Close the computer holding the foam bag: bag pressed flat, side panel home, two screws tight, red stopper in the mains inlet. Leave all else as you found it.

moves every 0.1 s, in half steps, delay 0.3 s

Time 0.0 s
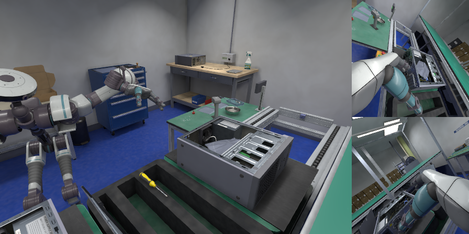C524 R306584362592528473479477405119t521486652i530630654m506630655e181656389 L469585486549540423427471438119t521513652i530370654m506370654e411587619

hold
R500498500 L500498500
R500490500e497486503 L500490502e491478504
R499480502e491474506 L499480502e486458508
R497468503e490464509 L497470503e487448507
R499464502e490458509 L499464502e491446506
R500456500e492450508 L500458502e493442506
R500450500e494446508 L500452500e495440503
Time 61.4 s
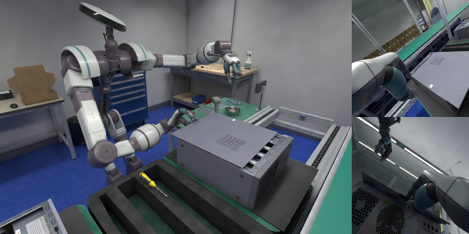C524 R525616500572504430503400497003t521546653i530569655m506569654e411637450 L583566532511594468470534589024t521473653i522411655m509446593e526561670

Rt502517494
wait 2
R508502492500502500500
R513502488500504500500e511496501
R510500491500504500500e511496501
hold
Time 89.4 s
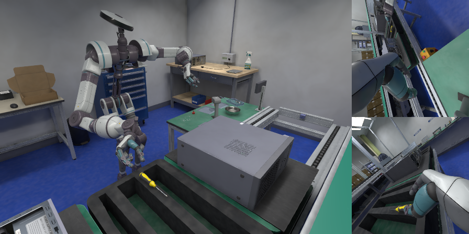C524 R453641441566534433429500430024t521528653i522589655m508554593e340639553 L542599640575566494533470589024t521473653i522411655m509446593e520553777

hold
R508510490
R515518480
R525528469500498500500
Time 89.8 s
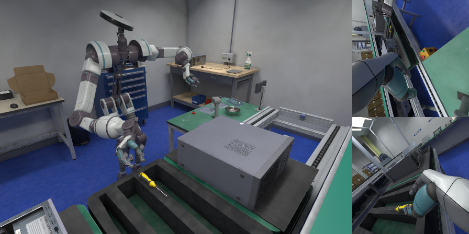C524 R453641441566534433429500430024t521528653i522589655m508554593e340639553 L542599640575565494533470590024t521473653i522411655m509446593e520553777

R527534462500496500500e534492489
R524534467e532492488
R521528476
R515524486
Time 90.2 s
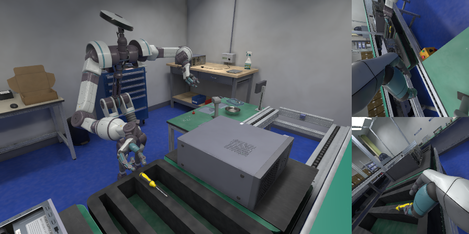C524 R457645436567534434429500429024t521528653i522589655m508554593e346638551 L542599640575565494533470590024t521473653i522411655m509446593e520553777

R512512489
R505508495
hold
hold
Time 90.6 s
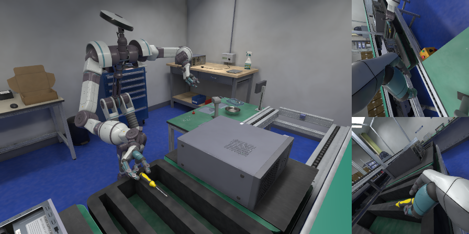C524 R461651431567534434430500429024t521528653i522589655m508554593e351638551 L542599640575565494533470590024t521473653i522411655m509446593e520553777

hold
R500500500
R500502500
R500506500
R500508500
R500508500
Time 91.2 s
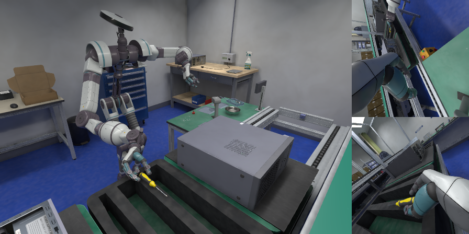C524 R462652431567534434430500429024t521528653i522589655m508554593e351638551 L542599640575565494533470590024t521473653i522411655m509446593e520553777

R500508500
R500510500
R500510500
R500500500
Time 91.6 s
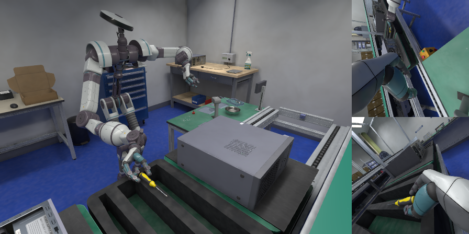C524 R462653431567534434430500429024t521528653i522589655m508554593e352638551 L542599640575565494533470590024t521473653i522411655m509446593e520553777

hold
hold
R500500500
hold
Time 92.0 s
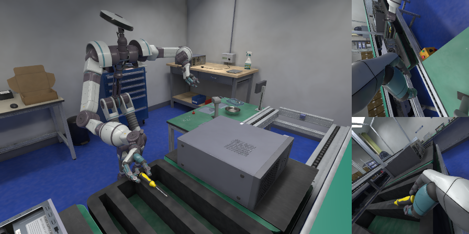C524 R462653431567534434430500429024t521528653i522589655m508554593e352638551 L542599640575565494533470590024t521473653i522411655m509446593e520553777

hold
R507500494
R511500487m501500500
R512498484502500500500
R511498487
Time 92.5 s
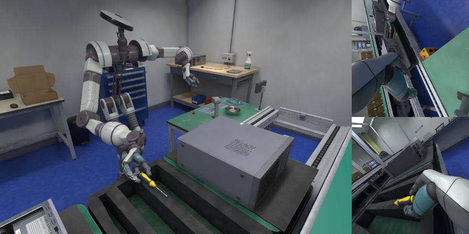C524 R462654431567534434430500429024t521528653i522589655m508554593e353638551 L542599640575565494533470590024t521473653i522411655m509446593e520553777

R506498492
R501500498m499500500
hold
hold
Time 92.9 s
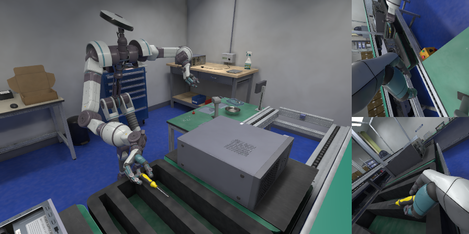C524 R465653428567535434430501429024t521528653i522589655m509554593e356637550 L542599640575565494533470590024t521473653i522411655m509446593e520553777

Rt500502500i500497500
Rt500505500i501494500
Ri501494500
Rt500505500i501493500
Rt500504500i501494500
Rt500504500i501494500
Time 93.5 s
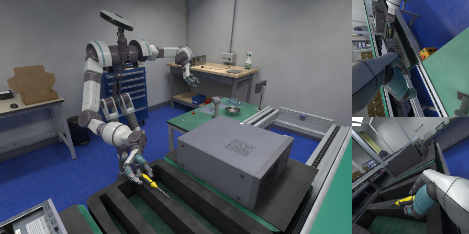C524 R464653428567534434430501429019t522531653i523585655m508554593e356637550 L542599640575565494533470590024t521473653i522411655m509446593e520553777

Rt500504500i501494500
Rt499505500i500494500
Rt500507498i501492497m500500498
Rt501516495i502484494m500499496
